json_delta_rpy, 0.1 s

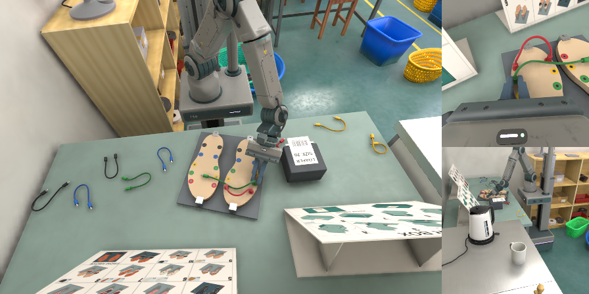R 567 159 848, 68 -34 -64, -46 -89 -1, 10. Camera 884 64 1516, -57 -2 -82, 8 99 -8

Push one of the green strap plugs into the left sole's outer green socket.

{"arm": {"position": {"x": -0.1, "y": 0.0, "z": 0.0}, "grip": 0.20}}
